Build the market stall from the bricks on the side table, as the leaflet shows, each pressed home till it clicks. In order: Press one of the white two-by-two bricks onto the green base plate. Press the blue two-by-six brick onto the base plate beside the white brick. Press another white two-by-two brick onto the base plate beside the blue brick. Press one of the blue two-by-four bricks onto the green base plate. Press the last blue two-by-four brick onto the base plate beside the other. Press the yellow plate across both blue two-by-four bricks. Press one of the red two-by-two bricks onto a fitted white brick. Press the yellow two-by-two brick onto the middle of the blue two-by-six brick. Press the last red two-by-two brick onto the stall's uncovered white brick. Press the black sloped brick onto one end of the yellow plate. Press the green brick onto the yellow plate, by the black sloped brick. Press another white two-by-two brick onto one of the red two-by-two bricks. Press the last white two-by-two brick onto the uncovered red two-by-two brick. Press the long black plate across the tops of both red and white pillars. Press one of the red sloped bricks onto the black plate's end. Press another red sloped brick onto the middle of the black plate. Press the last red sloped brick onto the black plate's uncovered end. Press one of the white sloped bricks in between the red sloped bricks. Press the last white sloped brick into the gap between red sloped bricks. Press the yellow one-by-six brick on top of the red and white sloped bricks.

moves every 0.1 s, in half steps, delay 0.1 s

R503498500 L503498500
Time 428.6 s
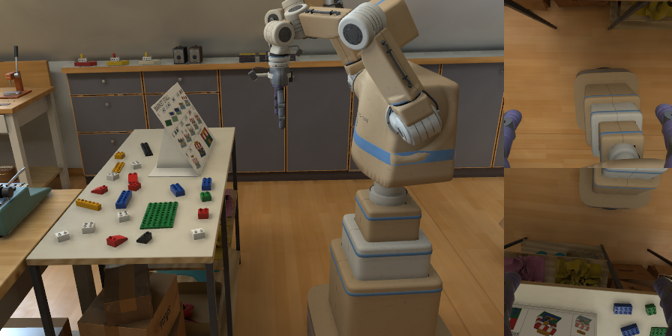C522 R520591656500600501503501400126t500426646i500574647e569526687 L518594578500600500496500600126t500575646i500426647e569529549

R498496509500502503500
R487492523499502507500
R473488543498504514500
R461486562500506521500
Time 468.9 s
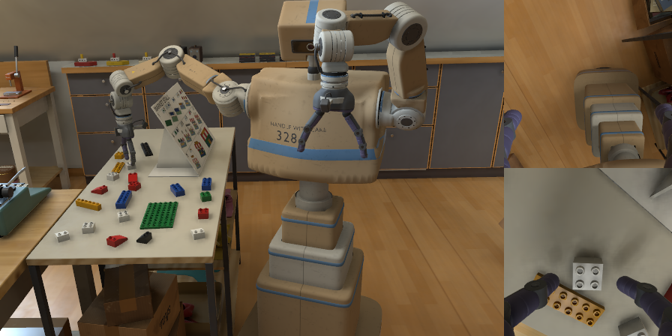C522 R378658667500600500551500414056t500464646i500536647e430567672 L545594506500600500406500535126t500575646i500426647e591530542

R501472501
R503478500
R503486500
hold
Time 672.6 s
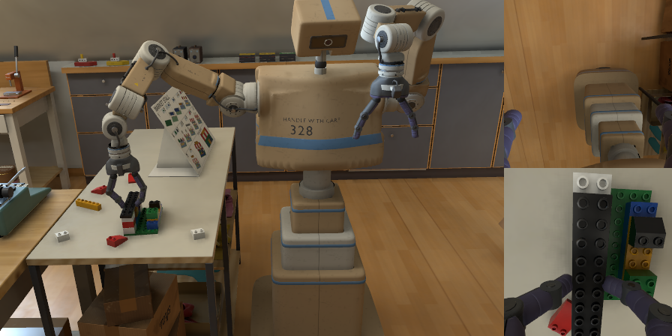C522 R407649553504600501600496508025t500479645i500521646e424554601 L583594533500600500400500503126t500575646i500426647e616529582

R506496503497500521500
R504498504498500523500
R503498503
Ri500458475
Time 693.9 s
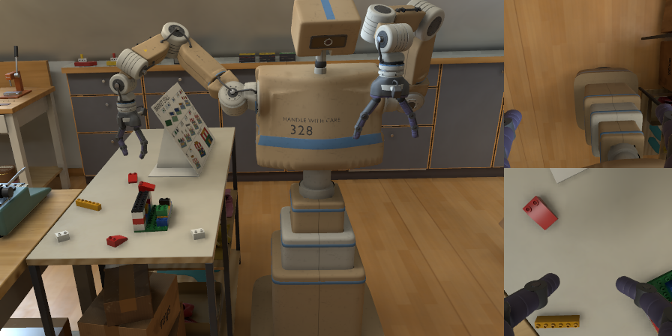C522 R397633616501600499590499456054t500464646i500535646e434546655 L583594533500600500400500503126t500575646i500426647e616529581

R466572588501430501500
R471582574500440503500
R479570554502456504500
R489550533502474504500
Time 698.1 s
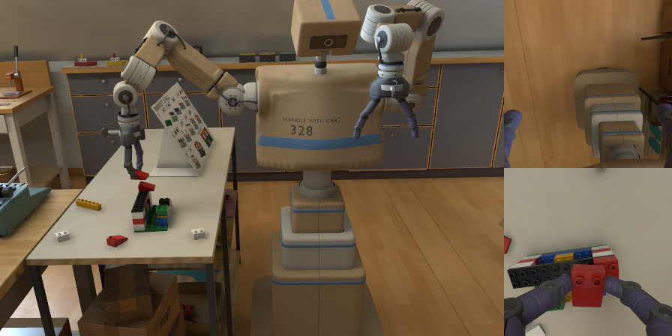C522 R410634569500600502508498600025t500479645i500521646e429542621 L583594533500600500400500503126t500575646i500426647e616529582

R514540464497480500500
R508520485497492500500
hold
hold
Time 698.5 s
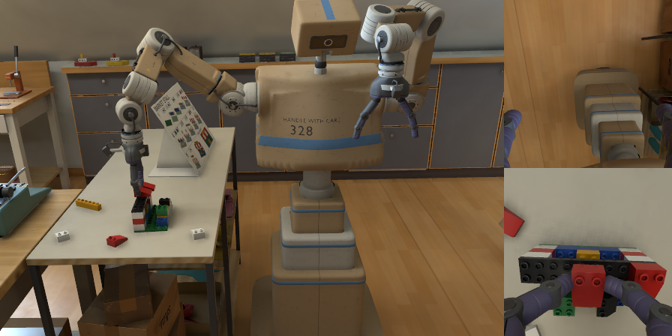C522 R413642562500600501494499600025t500479645i500521646e427546611 L583594533500600500400500503126t500575646i500426647e616529582

R501496501
hold
hold
hold
R502500504
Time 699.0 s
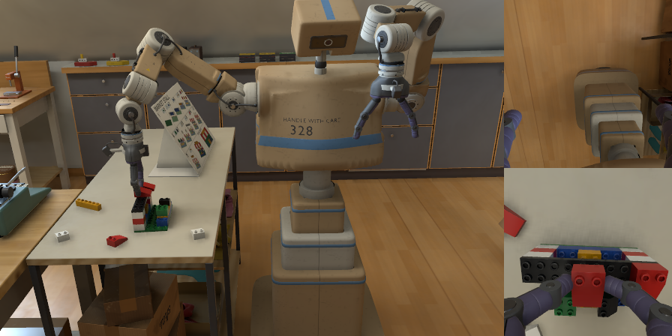C522 R413642562500600500494500600025t500479645i500521646e427547611 L583594533500600500400500503126t500575646i500426647e616529582

R502504504499502501500
R502506504
R502504504
R503504503
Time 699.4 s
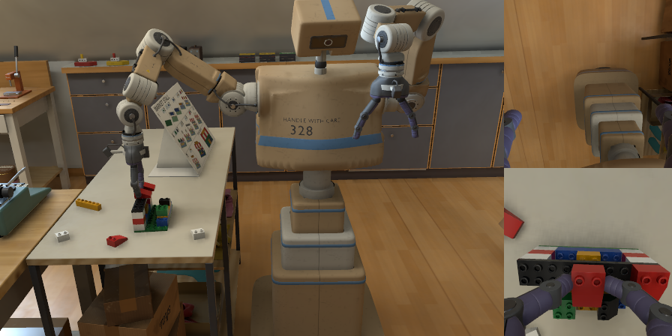C522 R413643562499600500495500600025t500479645i500521646e426547612 L583594533500600500400500503126t500575646i500426647e616529582

R503504503
R503508503
R503512503
R504516504
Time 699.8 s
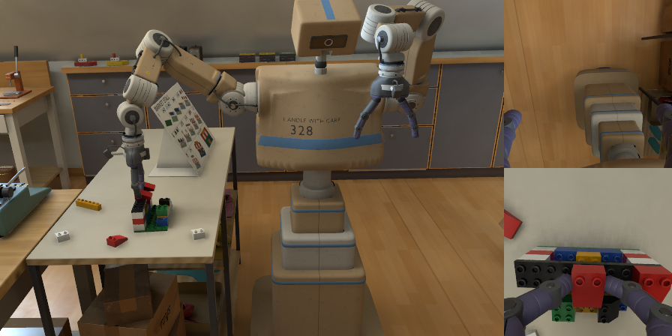C522 R413644562499600500495500600025t500479645i500521646e426548612 L584594533500600500400500503126t500575646i500426647e616529582

R503516505
R503516505
R503512505
R502504504
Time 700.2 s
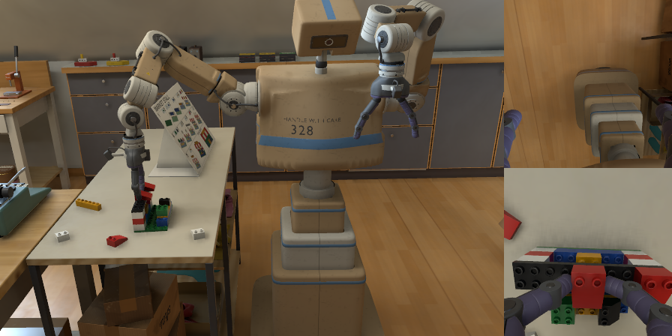C522 R413645562499600499495501600025t500479645i500521645e425549611 L584594533500600500400500503126t500575646i500426647e615529582

R502496504
R503496503
hold
hold
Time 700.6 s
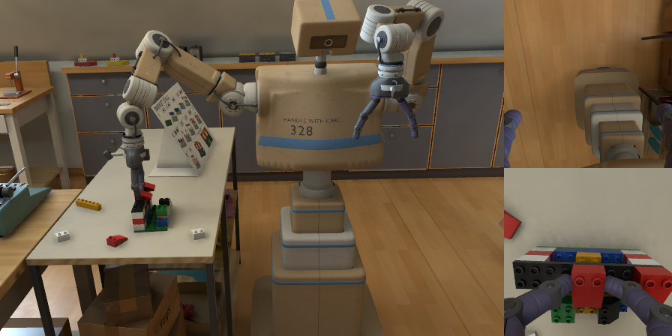C522 R413645562499600500495500600025t500479645i500521645e426548612 L583594533500600500400500503126t500575646i500426647e615529582

hold
R501496501t500517494i500475490
R501494501t500506498i500491497
Rt500499500i500501500
R501492501t500497500i500503500
R500476503t500495500i500504500
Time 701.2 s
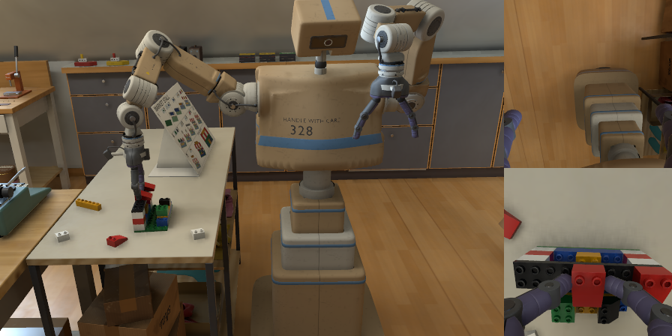C522 R413645562499600500495500600029t500477645i500523646e426548611 L583594533500600500400500503126t500575646i500426647e616529582

R493462505500494500500t500487500i500513500
R472464510500478500500t500489501
R447476514500460500500i500508501
R430508518500450500500
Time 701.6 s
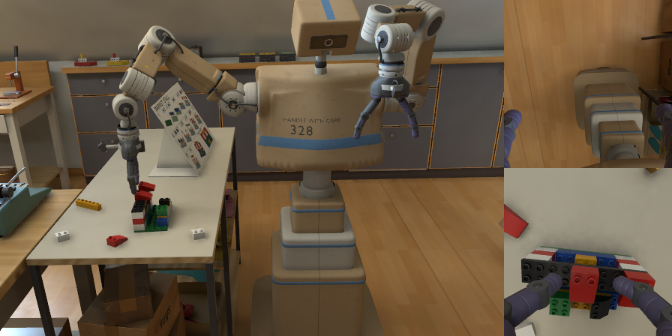C522 R409638563500600500484500599052t500465646i500534646e428545613 L584594533500600500400500503126t500575646i500426647e616529582

R426536517500448500500i500501500
R444548514500458500500
R469542510501474501500
R486524506500488503500
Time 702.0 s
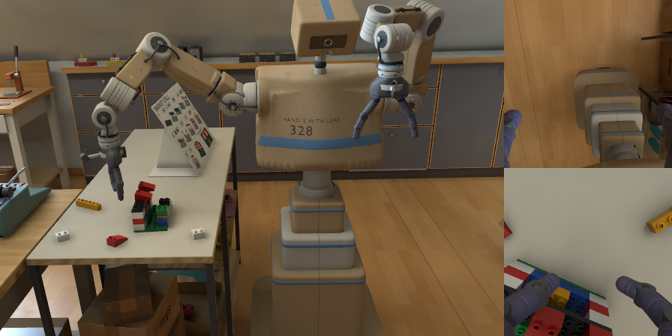C522 R395646566501600500452500588054t500464646i500535646e425549609 L583594533500600500400500503126t500575646i500426647e616529582

hold
hold
hold
hold
B505499500
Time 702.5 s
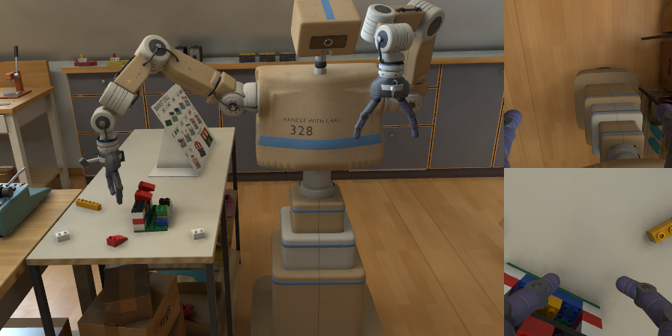C522 R394648566500600500449500586054t500464646i500535646e424551608 L583594533500600500400500503126t500575646i500426647e616529582

B513499500
B521498501
B529497501
B535496501
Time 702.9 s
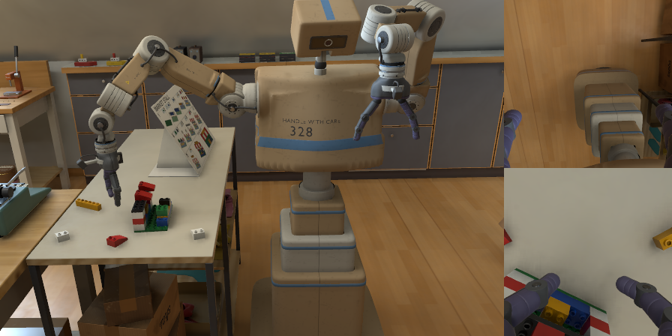C522 R393648561500600500449500586054t500464646i500535646e424551603 L583594528500600500400500503126t500575646i500426647e615529576

B539496502
B543495502
B543495502
B540496502
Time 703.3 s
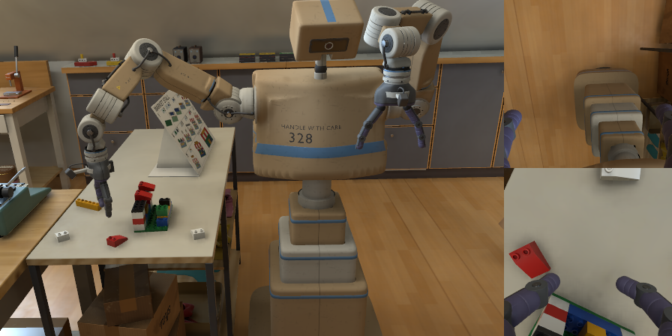C522 R391648544500600500449500586054t500464646i500535646e422551586 L581594511500600500400500502126t500575646i500426647e613529560

B537496501
B532496501
B525497501
B516498501
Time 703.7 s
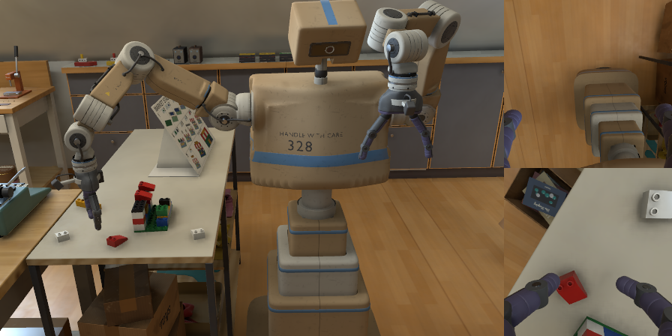C522 R389648527500600500449500586054t500464646i500535646e419551570 L579594495500600500400500502126t500575646i500426647e611529545

B507499500
hold
hold
hold
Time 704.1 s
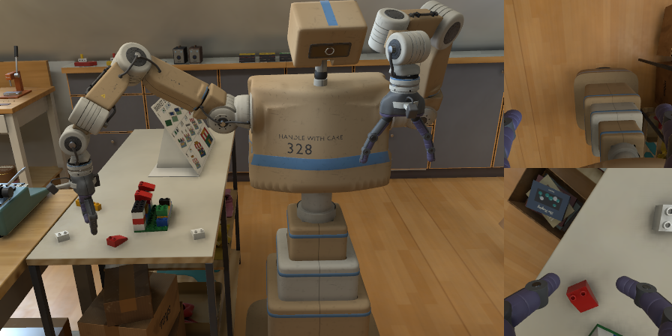C522 R389648523500600500448500586054t500464646i500535646e419551565 L579594492500600500400500502126t500575646i500426647e611529541

hold
hold
hold
hold
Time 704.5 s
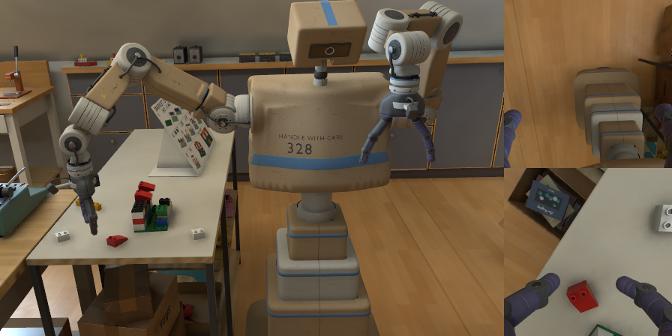C522 R389649523500600500448500586054t500464646i500535646e419551565 L579594491500600500400500502126t500575646i500426647e611529540

R517496508500484500500
R533498514500466500500
R546504520500450500500
R555514523500442500500
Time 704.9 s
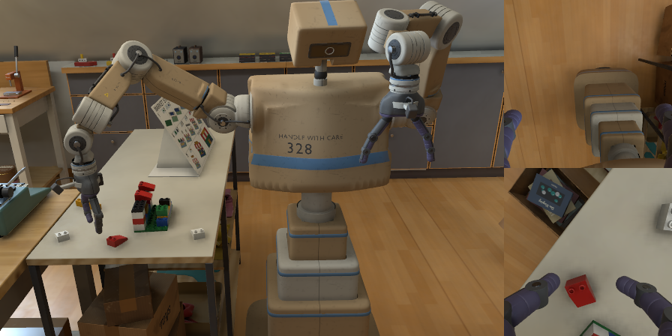C522 R392649524500600500438500579054t500464646i500535646e420549567 L579594491500600500400500502126t500575646i500426647e611529540

R543524517499454499500
R526528513499472499500
R515518508500486500500
R506504503500496500500
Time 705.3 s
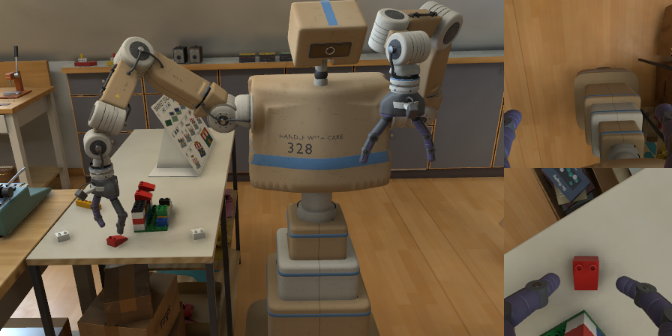C522 R401654527500600500416500554054t500464646i500535646e420548569 L579594491500600500400500502126t500575646i500426647e610529540

hold
hold
hold
R503514503t500505500i500495500
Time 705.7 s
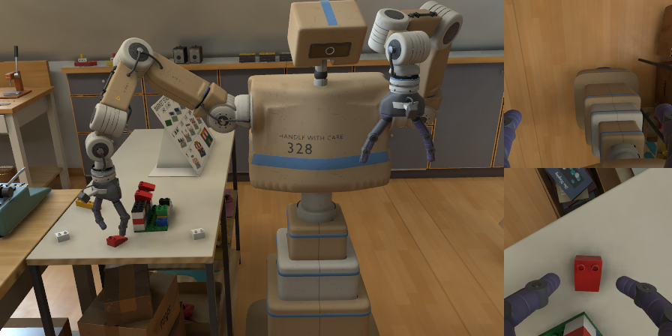C522 R401655527500600500415500552054t500464646i500535646e420548569 L579594491500600500400500502126t500575646i500426647e611529540

R503528503
R500528503t500505500i500495500
R500522503t500505500i500495500
R501512501t500505500i500495500
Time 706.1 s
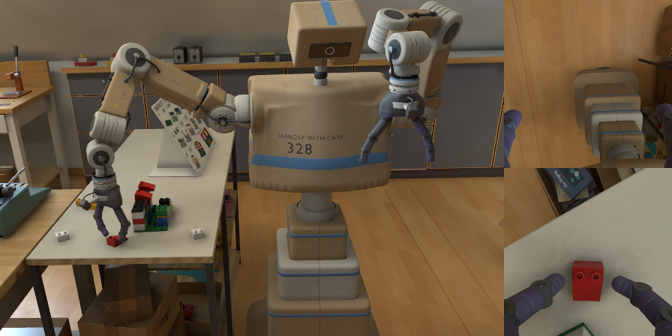C522 R401661528500600500415500552044t500470646i500531646e418552567 L579594491500600500400500502126t500575646i500426647e610529540

Rt500505500i500495500
Rt500505500i500495500
R503496503t500505500i500495500
Rt500505500i500495500
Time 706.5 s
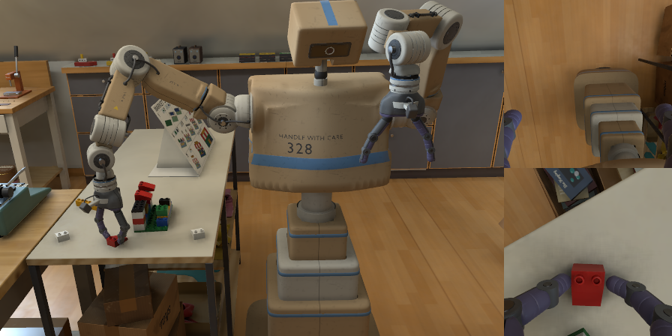C522 R401662527500600500415500552032t500476646i500525646e417553567 L579594491500600500400500502126t500575646i500426647e611529540

Rt500505500i500495500
Rt500508497i500488496
Rt500517493i500476490
Rt500523489i500466483
Ri500467484
R501494501t500523490i500466484
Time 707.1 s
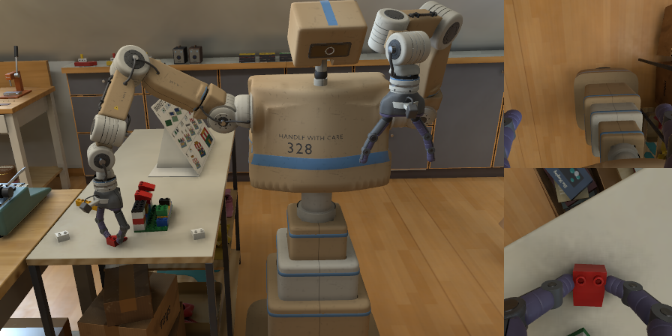C522 R401662528500600500415500552025t500480646i500522646e417553567 L579594491500600500400500502126t500575646i500426647e611529540

R501476501
R503456503
R505432507500504500500
R508414512500512500500
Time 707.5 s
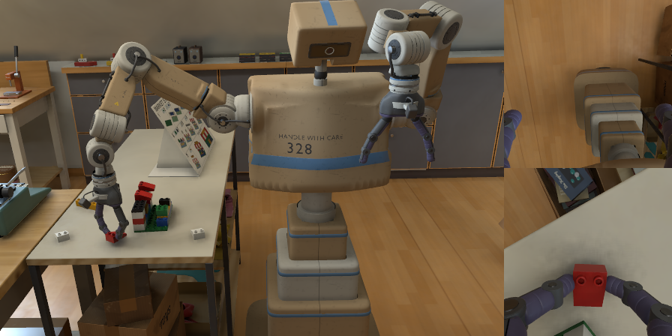C522 R401658527500600500415500552025t500480645i500522646e419550568 L579594491500600500400500502126t500575646i500426647e611529540

R520416526500536500500
R529428542501560499500e513478563
R537454555501576499500e502496569
R541482559501584499500e491512567
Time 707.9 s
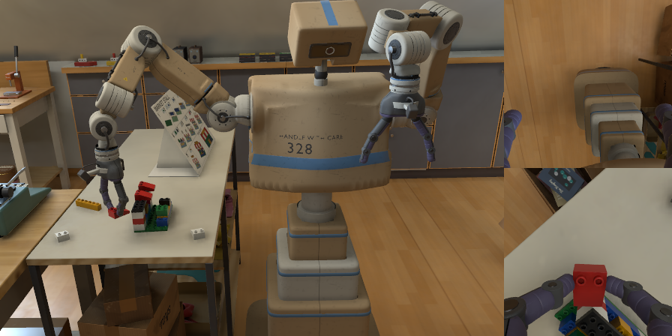C522 R405641533500600499431500572025t500480645i500522646e424542580 L579594491500600500400500502126t500575646i500426647e610529540

R541502556503580500500e486524557
R535510548503568500500
R524512533501548499500
R515508519501528499500
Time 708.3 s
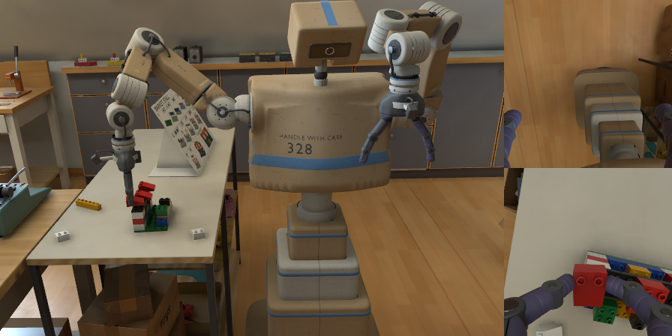C522 R413640544499600500481500598025t500480645i500522646e423545594 L579594491500600500400500502126t500575646i500426647e610530540

R509504511501514499500
hold
hold
hold
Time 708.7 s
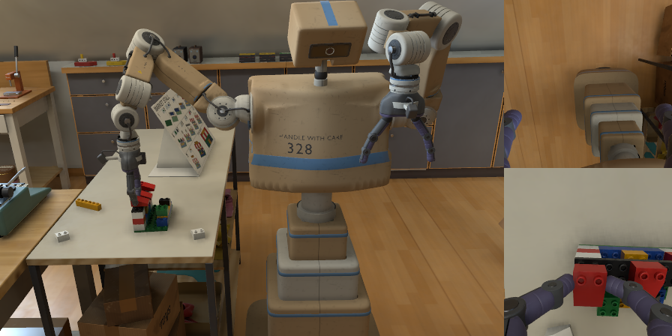C522 R414642546500600500494500600025t500480645i500522646e422546596 L579594491500600500400500502126t500575646i500426647e610529540

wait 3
R500496500
hold
hold
R503498503
hold
hold
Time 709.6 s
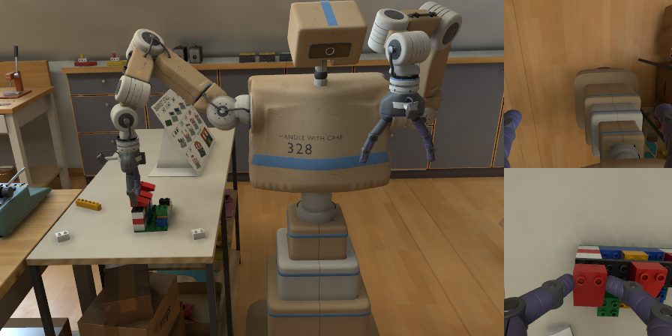C522 R414642546500600500494500600025t500480645i500522646e422546595 L579594491500600500400500502126t500575646i500426647e610529540

R501502501501500501500
R501508499
R503508500
R503506503
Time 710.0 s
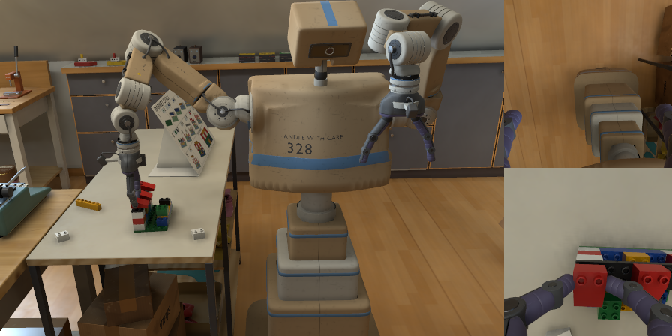C522 R414643546500600501494499600025t500480645i500522646e422546594 L579594491500600500400500502126t500575646i500426647e610529540

R502508504
R503512503
R504516504
R504516504
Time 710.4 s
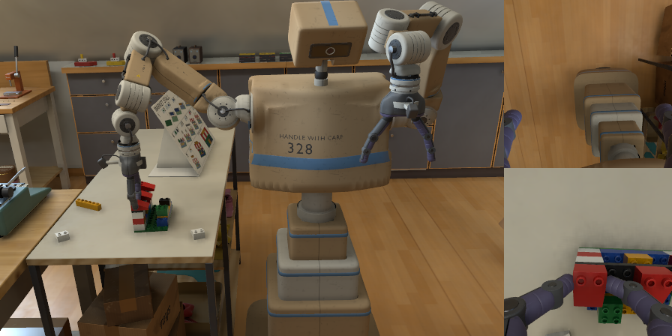C522 R414645546500600501494499600025t500481645i500522646e421547594 L579594491500600500400500502126t500575646i500426647e610529540

R504516504
R504512504
R502504504
R502496504
R503496503
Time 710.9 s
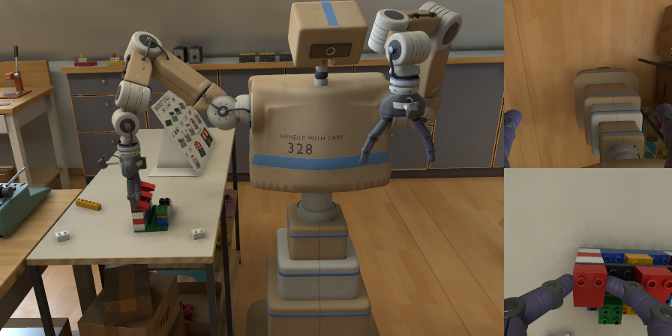C522 R414645546500600501494499600025t500480645i500522646e421547594 L579594491500600500400500502126t500575646i500426647e610530540

hold
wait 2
R501496501t500512496i500482494
Rt500499500i500499500
R501494501t500498500i500502500
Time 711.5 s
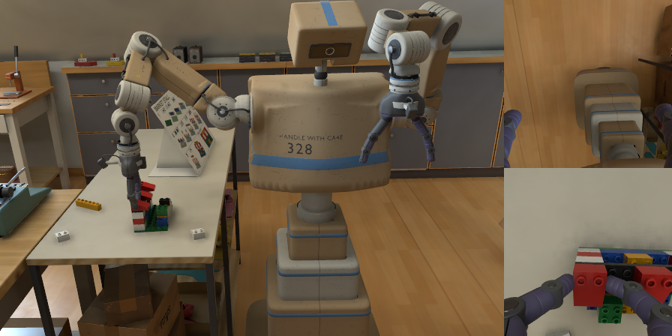C522 R414645546500600501494499600026t500480646i500522646e421547594 L579594491500600500400500502126t500575646i500426647e610529540

R500492503t500496500i500504500
R499478501t500489500i500510500
R493464499500504500500t500486500i500513500
R466462493500522500500t500490500i500508500
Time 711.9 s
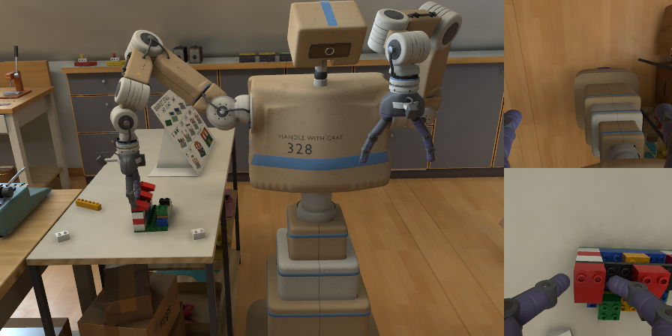C522 R414642546500600501495499600042t500471646i500529646e422546594 L579594491500600500400500502126t500575646i500426647e610529540

R433472485500542500500i500504500
R401484478499562501500
R382496472499572501500
R374510470499578501500
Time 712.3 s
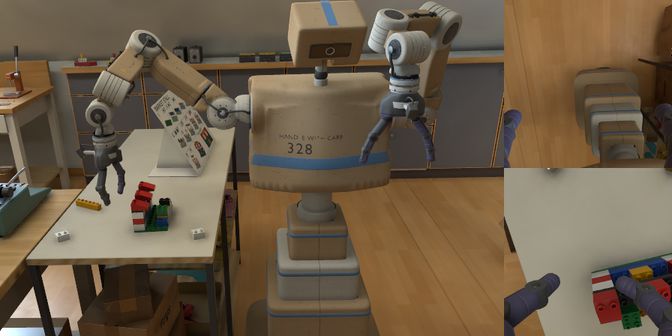C522 R397637542500600500530499595054t500464646i500535646e421546590 L579594491500600500400500502126t500575646i500426647e610529540

R375526471500578503500
R387550474500570503500
R407570478500558503500
R431568487499542504500
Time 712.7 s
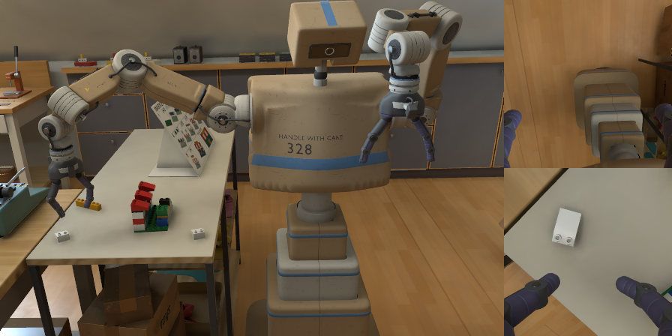C522 R371645535502600501575498566054t500464646i500535646e414556572 L579594491500600500400500502126t500575646i500426647e610529540

R459550495499526504500
R483526498
hold
R503498503499500501500
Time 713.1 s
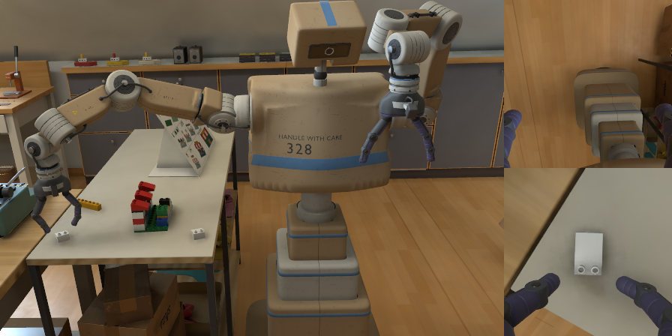C522 R363655534501600501585499553054t500464646i500535646e411568562 L579594491500600500400500502126t500575646i500426647e611529541

hold
hold
hold
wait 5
R504512504t500505500i500495500
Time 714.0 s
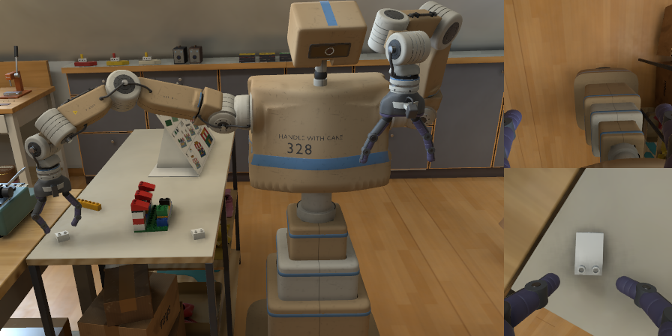C522 R363655534500600500585500553054t500464646i500535646e411568563 L579594491500600500400500502126t500575646i500426647e611529540

R504526504
R504528504t500505500i500495500
R503522503t500505500i500495500
R503510503t500505500i500495500
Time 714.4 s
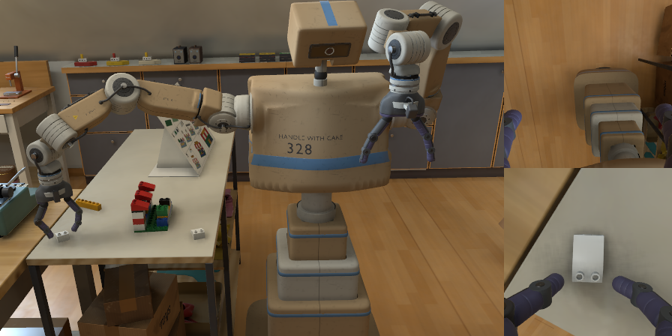C522 R364660534500600501585499553046t500469646i500531646e410570563 L579594491500600500400500502126t500575646i500426647e610529540

R502502504t500505500i500495500
R503498503t500505500i500495500
Rt500505500i500495500
Rt500504500i500495500
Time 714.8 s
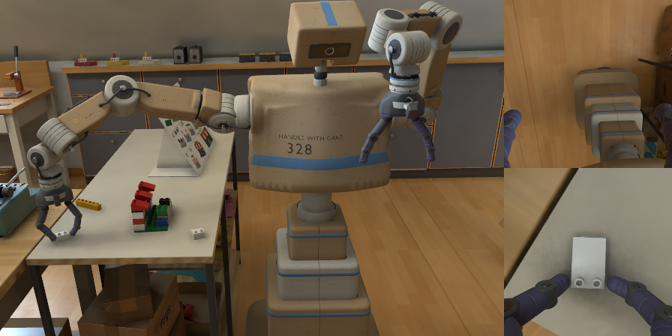C522 R363662534500600500585500553034t500475646i500525646e410572563 L579594491500600500400500502126t500575646i500426647e611529540

Rt500505500i500495500
Rt500504499i500493498
Rt500513495i500480492
Rt500521490i500468485
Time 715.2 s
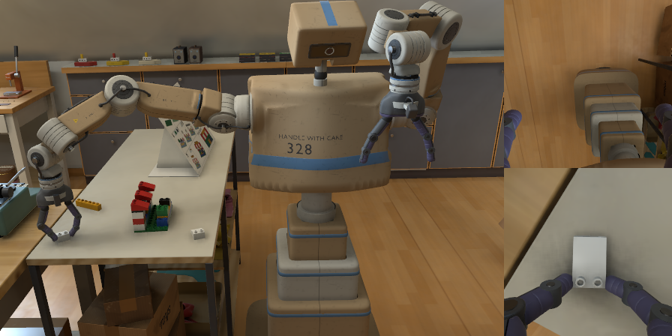C522 R363662534500600500585500553028t500478646i500523647e410572563 L579594491500600500400500502126t500575646i500426647e611529540

Rt500523490i500467484
R503492503500502500500t500523490i500466484
R503476503500516500500
R503456503499532501500
